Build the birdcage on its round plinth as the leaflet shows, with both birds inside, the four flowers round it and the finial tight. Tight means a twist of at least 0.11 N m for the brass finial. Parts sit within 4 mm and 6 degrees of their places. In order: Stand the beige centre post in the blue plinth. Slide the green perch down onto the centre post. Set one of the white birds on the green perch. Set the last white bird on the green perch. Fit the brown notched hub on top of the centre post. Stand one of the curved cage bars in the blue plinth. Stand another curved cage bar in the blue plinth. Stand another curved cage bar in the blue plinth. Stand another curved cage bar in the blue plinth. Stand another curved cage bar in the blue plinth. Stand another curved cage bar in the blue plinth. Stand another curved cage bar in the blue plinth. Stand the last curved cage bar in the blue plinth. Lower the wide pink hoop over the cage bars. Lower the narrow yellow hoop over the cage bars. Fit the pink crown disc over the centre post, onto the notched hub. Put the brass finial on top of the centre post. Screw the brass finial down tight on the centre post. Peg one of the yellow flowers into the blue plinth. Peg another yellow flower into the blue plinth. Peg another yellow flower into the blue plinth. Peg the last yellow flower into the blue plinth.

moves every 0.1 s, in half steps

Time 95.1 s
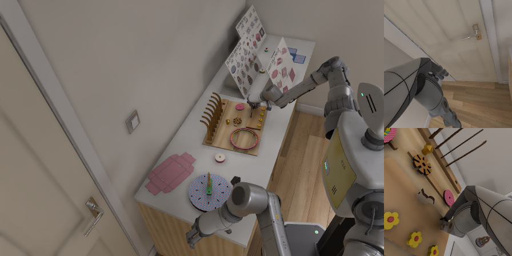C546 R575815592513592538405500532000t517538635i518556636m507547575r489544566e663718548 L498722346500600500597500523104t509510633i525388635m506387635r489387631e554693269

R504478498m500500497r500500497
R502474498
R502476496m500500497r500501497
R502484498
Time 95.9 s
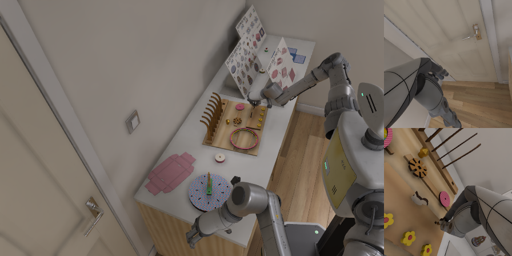C546 R575810592513592538405500532000t516538635i518555635m507548570r489545562e663713549 L498722346500600500597500523104t509510633i525388635m506387635r489387631e554693269

R493486489
R482478477
R467470459
R451464442
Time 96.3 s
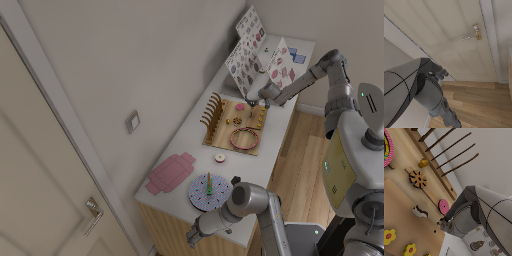C546 R571806587513592538405500532000t516538635i518555635m507548570r489546562e660709550 L498722345500600500597500523104t509510633i525388635m506387635r489387631e554693269

R440462431500498500500
R436460427500496500500
R436460425
R434460423500498502500
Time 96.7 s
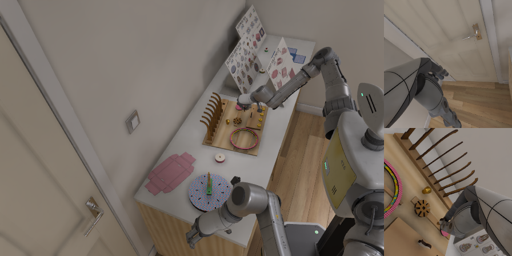C546 R555797570512591539405500530000t516538635i518555635m507548570r489546562e651706552 L498722345500600500597500523104t509510633i525388635m506387635r489387631e554693269

R434460423500496502500
R434460423
R434462423498498500500
R435462421498496500500
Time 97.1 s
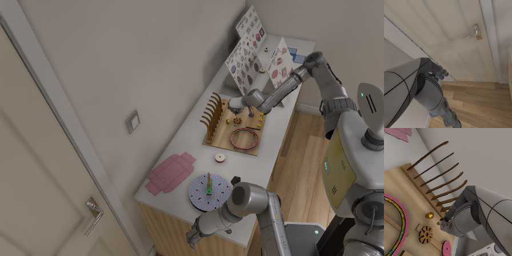C546 R541790555511592539404499529000t516538635i518555635m507548570r489546562e640712553 L498722345500600500597500523104t509510633i525388635m506387635r489387631e554693269

R437460419e436544497
R439460419500496502500e431548494
R443462416e425552488
R445462414500498500500
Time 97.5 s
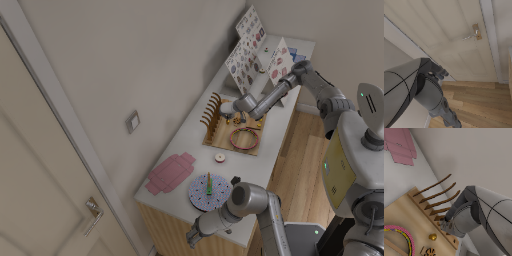C546 R526781535509592539404498526000t516538635i518555635m507548570r489546562e626723552 L498722345500600500597500523104t509510633i525388635m506387635r489387631e554693269

R449460414500496500500
R453462412
R454460409500498502500
R458460407500496502500
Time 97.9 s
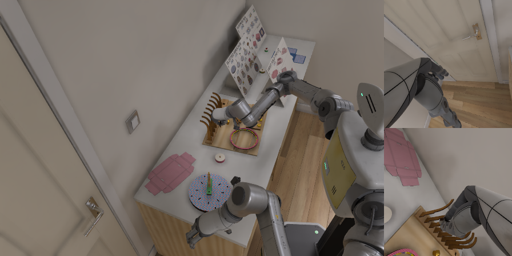C546 R515773516508592540403498524000t516538635i518555635m507548570r489546562e607733546 L498722345500600500597500523104t509510633i525388635m506387635r489387631e554693269

R462462407
R464462405500498500500
R468460402500498500500e401518448
R472460402500496500500t503510497i500498498e405510444
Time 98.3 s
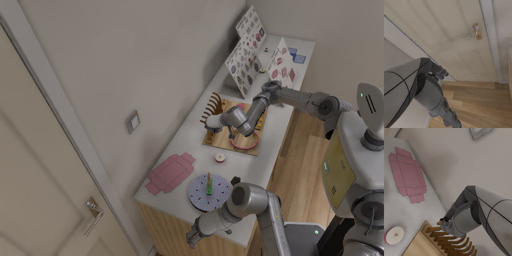C546 R507765494506591540403497522000t516538635i518555635m507548570r489546562e586739536 L498722345500600500597500523104t509510633i525388635m506387635r489387631e554693269

R476462402t503510497e409504439
R480462401498498500500t503510497e409478445
R484464401498496500500t503509497e410448451
R486464401500496500500t503509497e410426451
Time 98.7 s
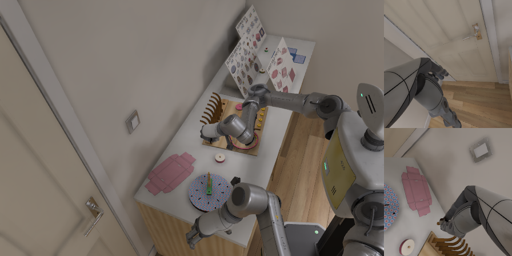C546 R502757472505591540402497519000t517538634i518556636m507548570r489546562e567734525 L498722345500600500597500523104t509510633i525388635m506387635r489387631e554693269

R488466399t503509498e412408449
R488470399498498500500t503509498e419410442
R490478397498496500500t503510498e428428432
R490492397t503510497e435444423
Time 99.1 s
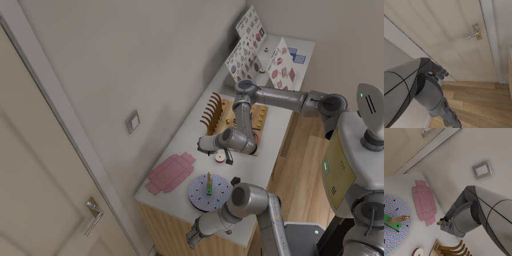C546 R499752452504591541402497518000t516538635i518556636m507548570r489546562e549716512 L498722345500600500597500523104t509510633i525388635m506387635r489387631e554693269

R490514399498498500500t503510497e443452420
R490536406498496500500t503509497e454456426
R494564428t503509497e467466439
R498586454496496502500t503509497e476474448
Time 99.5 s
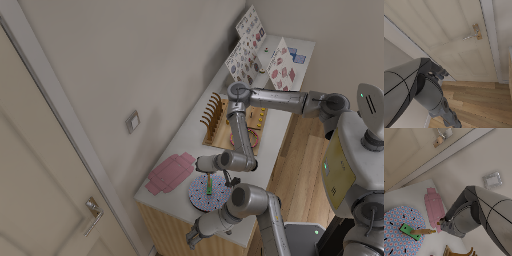C546 R496763431504591542401496516000t517538634i518556636m507548570r489546562e538707495 L498722345500600500597500523104t509510633i525388635m506387635r489387631e554692269

R500598480496496502500t503509497e485486465
R502602498t503509497e494520480
R503598508498496500500t503509498e501546492
R505590514t503509498
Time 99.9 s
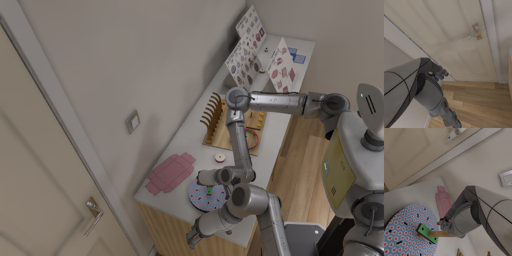C546 R496785430502591542401496514000t516538634i518556636m507548570r489546562e536709489 L498723345500600500597500523104t509510633i525388635m506387635r489387631e554693269

R505576516t503509498
R505562514t503510497
R505544512t503509497
R505530510t503509497
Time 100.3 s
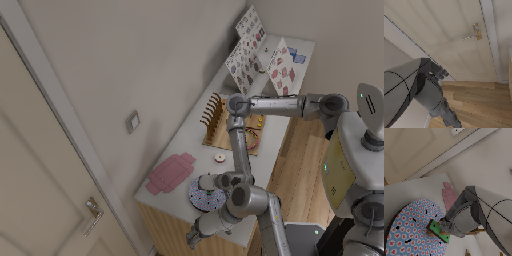C546 R496797432502591541401496513000t517538634i518556636m507548570r489546562e538718490 L498722345500600500597500523104t509510633i525388635m506387635r489387631e554693269

R504516506t503509497
Rt503509498
Rt503509498
Rt503509498
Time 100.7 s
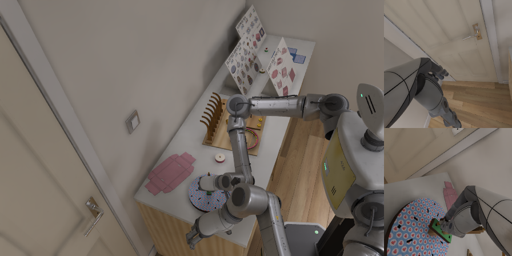C546 R497798432502591541401496513000t516538635i518556636m507548570r489546562e538720490 L498722345500600500597500523104t509510633i525388635m506387635r489387631e554693269

Rt503509497
Rt503509497
R502498504t503509497e498494498
R502500506t503509497
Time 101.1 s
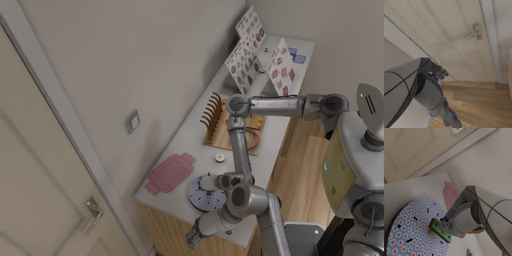C546 R497799433502591541401496513000t517538634i518556636m507548570r489546562e538719490 L498723345500600500597500523104t509510633i525388635m506387635r489387631e554693269

Rt503509498
Rt503509498
Rt503509498
Rt503509497
R502498502500500502500t503509497
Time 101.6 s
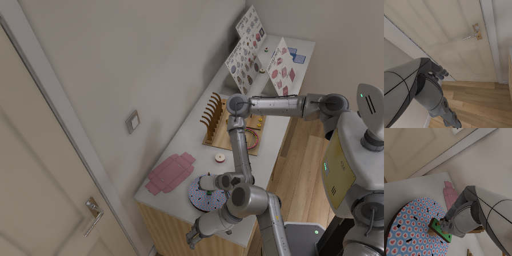C546 R497799433502591541401496513000t517538635i518556636m507548570r489546562e538719490 L498722345500600500597500523104t509510633i525388635m506387635r489387631e554693269

R504498500500496504500t503509497
R506498500500494504500t503509497
R506498502502494504500t503509498
R504500502502496504500t503509498
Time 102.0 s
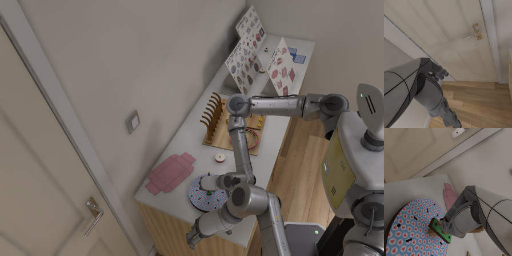C546 R497799433498591542401493510000t517538634i518556636m507548570r489546562e538719491 L498722345500600500597500523104t509510633i525388635m506387635r489387631e554693269

Rt503509498
R502500502t504509497
R502502502t503509497
R502504502t503509497
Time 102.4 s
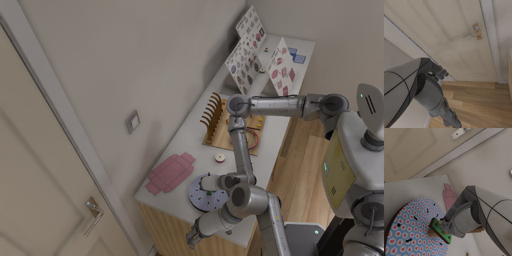C546 R497799433497591542401492509000t517538634i518556636m507548570r489546562e538720490 L498722345500600500597500523104t509510633i525388635m506387635r489387631e554693269

R502506502t503509498
R504504502t504509498
Rt504509498
Rt504509497
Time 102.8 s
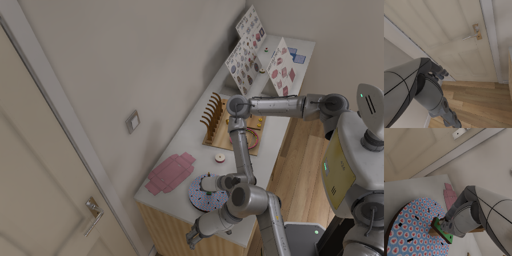C546 R497800433497591542401492509000t516538635i518556636m507548570r489546562e538720490 L498722345500600500597500523104t509510633i525388635m506387635r489387631e554693269

Rt504509497
Rt504509497
R502504502t504509497
R502512502t504509498
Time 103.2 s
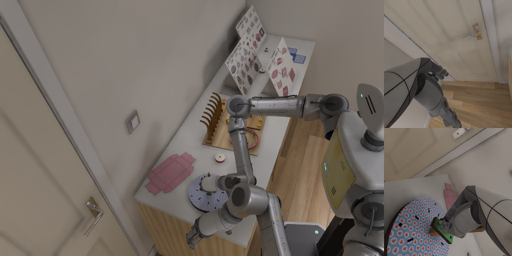C546 R497801433497591542401492509000t517538634i518556636m507548570r489546562e538721490 L498722345500600500597500523104t509510633i525388635m506387635r489387631e554693269

R502512502t504509498
Rt504509498
Rt504509497
Rt504509497
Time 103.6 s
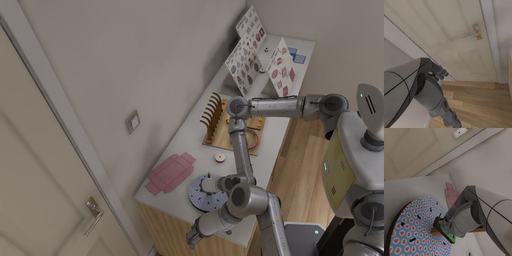C546 R497802433497591542401492509000t517538634i518556636m507548570r489546562e539722490 L498722345500600500597500523104t509510633i525388635m506387635r489387631e554693269

Rt504509497
Rt502505499i500499500
Rt500500501i500501500
Rt500499500
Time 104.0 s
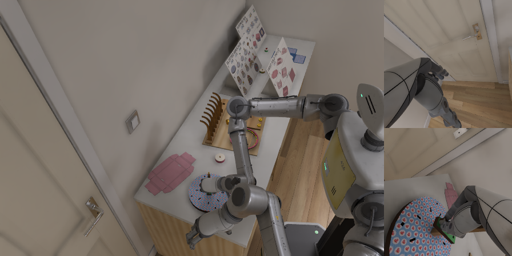C546 R497802433497591542401492509000t516538635i518557636m507548570r489546562e539722490 L498722345500600500597500523104t509510633i525388635m506387635r489387631e554693269

hold
Rt500500499i500502500
Rt500500499i499504501
Rt500497500i499508502m500500501
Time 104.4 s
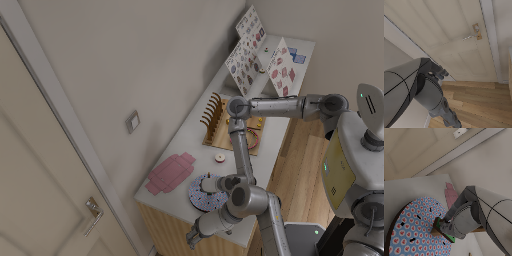C546 R497802433497591542401492509000t516535635i518555635m507548570r489546562e539722490 L498722345500600500597500523104t509510633i525388635m506387635r489387631e554693269

Rt499493499i497518501m500499505r500499505
Ri498515500m500500506r500498507
Rt500497500i499508499m500500506r500498507
Rt500501500i500499499m500500505r500499505
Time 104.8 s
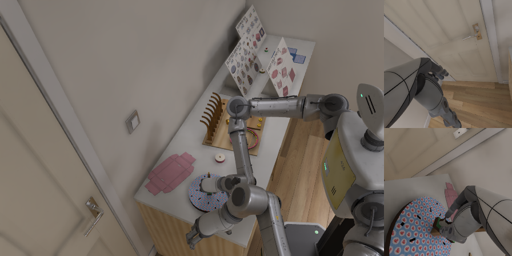C546 R497802433497591542401492509014t515529634i516570636m507548576r489544568e539722490 L498722345500600500597500523104t509510633i525388635m506387635r489387631e554693269

Rt500503500
Rt500504500
Rm499500502r500500501
Rt500503501
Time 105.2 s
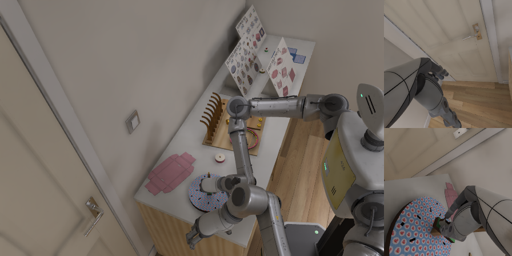C546 R497802433497591542401492509009t516532634i516567636m507547579r489543571e539722490 L498722345500600500597500523104t509510633i525388635m506387635r489387631e554693269

Rt500502500m500500501
R502496502
R502488502
R502480498
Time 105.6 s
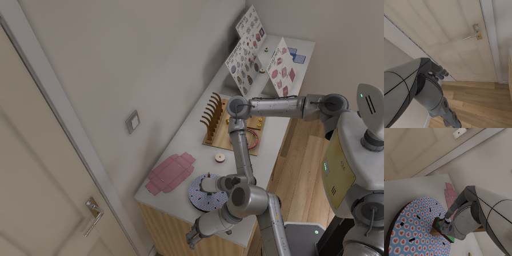C546 R497801433497591542401492509007t516534634i516567636m507547580r489543571e538721490 L498722345500600500597500523104t509510633i525388635m506387635r489387631e554693269

R501474492
R499470484e491480487
R498468476
R498474478
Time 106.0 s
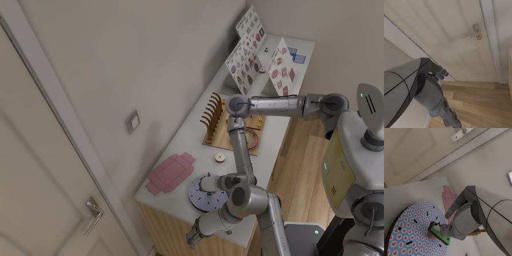C546 R497796430497591542401492509007t516534634i516567636m507547580r489543571e537718488 L498722345500600500597500523104t509510633i525388635m506387635r489387631e554693269

R501488490
R502496500
hold
hold
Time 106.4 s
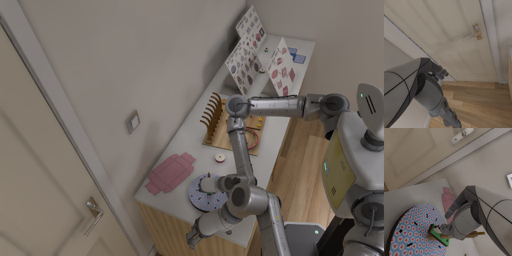C546 R496794428497591542401492509007t516534634i516567636m507547580r489543571e536717487 L498723345500600500597500523104t509510633i525388635m506387635r489387631e554693269

R502480502
R502462502
R506454503498492500500
R511452507496482500500t500499500i500501500e504458530
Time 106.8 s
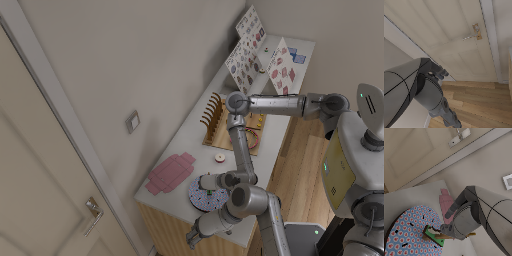C546 R497787428496591541401492507007t516534634i516567636m507547580r489543571e537713489 L498723345500600500597500523104t509510633i525388635m506387635r489387631e554693269

R520446518496474498500
R533442531496464498500
R554450552494456497500
R572460570492448497500
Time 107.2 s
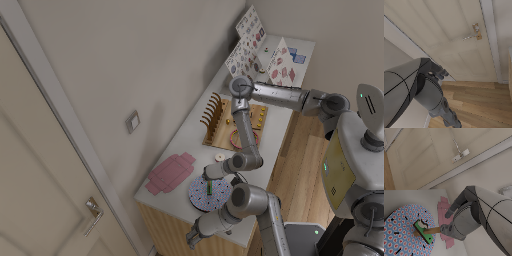C546 R501777432487592537401493485008t516534634i517568636m507547580r489543571e543702506 L498723345500600501597500523104t509510633i525388635m506387635r489387631e554693269

R583480580492444495500e606464644
R589498583493444493500e626468638
R591510583493442493500e645470625
R589518583493442493500e657470608
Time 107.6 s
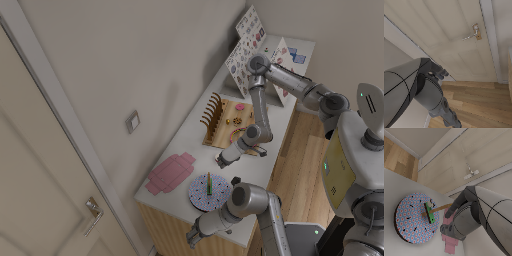C546 R521774451476594523419494441008t516533634i517568636m507547580r489543571e570695535 L498722345500600501597500523104t509510633i525388635m506387635r489387631e554693269

R585522583493442491500e658460585
R581526586493442491500e645452558
R577528588495442490500
R572528590497444488500
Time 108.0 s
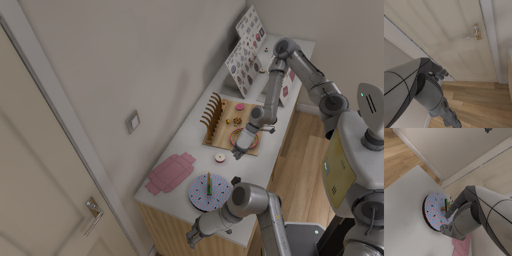C546 R537779466474596511447495415008t516533634i517568636m507547580r489543571e602686549 L498722345500600500597500523104t509510633i525388635m506387635r489387631e554693269

R554522576497454490500
R537516557497466492500
R528514550499470492500e493466491
R531516556501468492500e502488498
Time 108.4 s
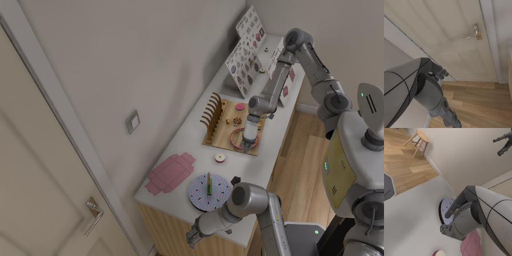C546 R547782481476597500477495403008t516533634i517568636m507547580r489543571e610675549 L498722345500600500597500523104t509510633i525388635m506387635r489387631e554693269

R543526579503456490500e508504503
R546530599503446488500e506516505
R543530609503442488500e498524506
R537530611505442488500e486530505
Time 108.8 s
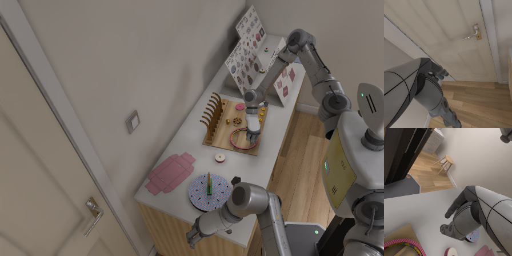C546 R558789501484598494518497402008t516533634i517568636m507547580r489543571e613678550 L498722345500600500597500523104t509510633i525388635m506387635r489387631e554693269

R529528610507442489500e478534504
R523528610507442489500e466536501
R517528611509442489500
R513526611509442491500
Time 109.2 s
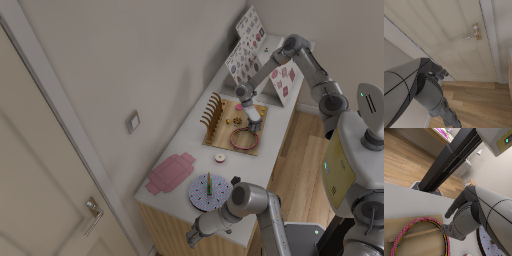C546 R563795526493599492558498419008t516533634i517568636m507547580r489543571e608685551 L498722345500600500597500523104t509510633i525388635m506387635r489387631e554693269

R511526611509442493500
R511526607512444495500
R508524596512450495500
R507520582510456497500
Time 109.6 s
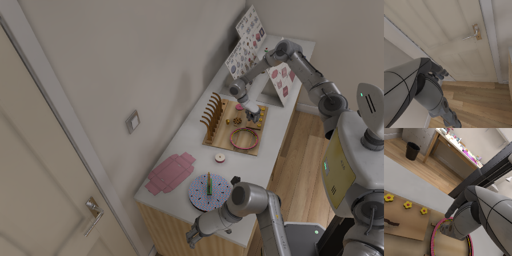C546 R566801549499600495586499449008t516533634i517568636m507547580r489543571e600690549 L498722346500600500597500523104t509510633i525388635m506387635r489387631e554693269

R507516566510464497500
R506514554508472497500e473512492
R506514550506484500500e477514494
R506516550
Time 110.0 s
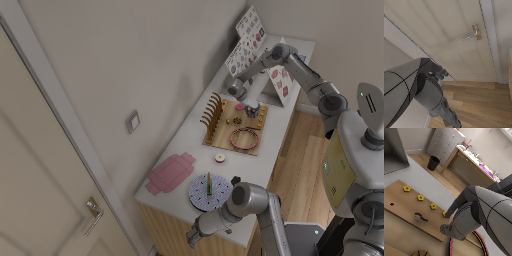C546 R567804561500600499594499467008t516533634i517568636m507547580r489543571e596693548 L498722345500600500597500523104t509510633i525388635m506387635r489387631e554693269

R505516540
R504514524
hold
R502500500
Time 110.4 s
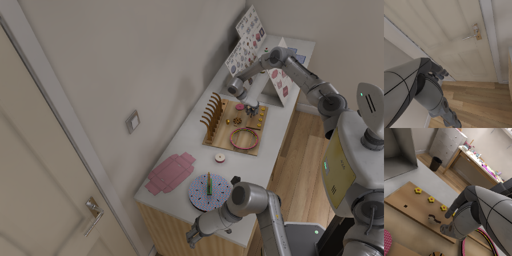C546 R567808569500600500595500468008t516533634i517568636m507547580r489543571e594697548 L498722346500600500597500523104t509510633i525388635m506387635r489387631e554693269

hold
hold
hold
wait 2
R502496496
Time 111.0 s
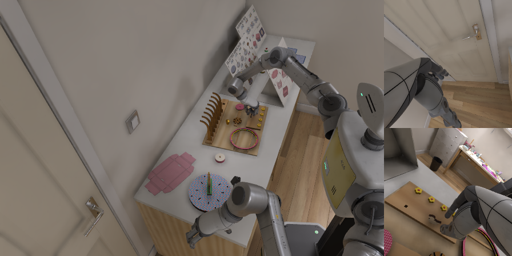C546 R568808569500600500595500468008t516533634i517568636m507547580r489543571e594697548 L498722346500600500597500523104t509510633i525388635m506387635r489387631e554693269

hold
hold
R502498500
R505504508
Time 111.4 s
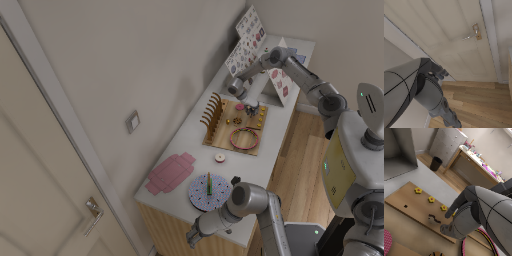C546 R568808569500600500595500468008t516533634i517568636m507547580r489543571e594697548 L498722345500600500597500523104t509510633i525388635m506387635r489387631e554693269

R507510515
R509520517502498500500
R507530515
R507528507
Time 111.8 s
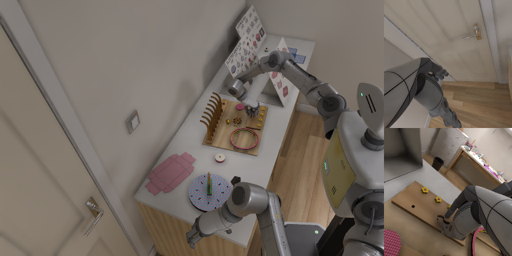C546 R569812573501600501595500468008t516533634i517568636m507547580r489543571e593701548 L498722346500600500597500523104t509510633i525388635m506387635r489387631e554693269

R504520500
R502510498
hold
hold
R502496498t500501500i500497500
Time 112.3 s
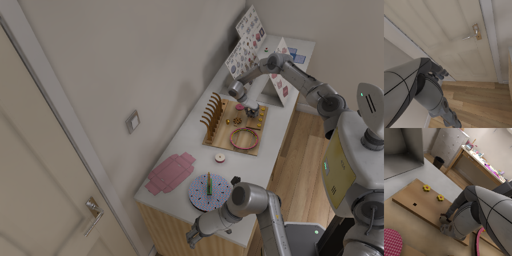C546 R569816573500600501595500468008t516533634i517568636m507547580r489543571e592704547 L498722345500600500597500523104t509510633i525388635m506387635r489387631e554693269

Rt501504500i501494500
hold
Rt501504500i501494500
Rt500503500i500494500
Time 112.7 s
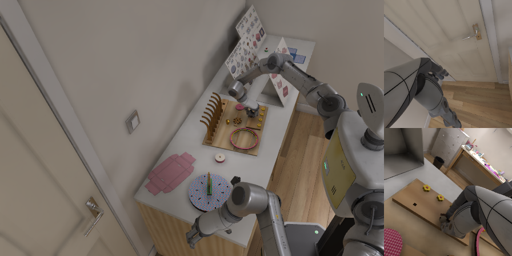C546 R569816573500600501595500468000t516538634i518561636m507547580r489543571e592704547 L498722346500600500597500523104t509510633i525388635m506387635r489387631e554693269

Rt500503501i500494500
Rt501503500i501495499
Rt500501500
Rt500506497i501492497m500500498r500500498
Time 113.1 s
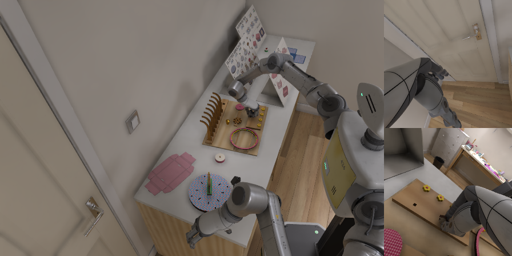C546 R569816573500600501595500468000t516538635i518558636m507547580r489543571e592704547 L498722345500600500597500523104t509510633i525388635m506387635r489387631e554693269

Rt501507497i501491497m500500496r500500497
Rt501508497r500500497
Rt501508498m500500497r500500497
R502496498t501507498m500500497r500500497
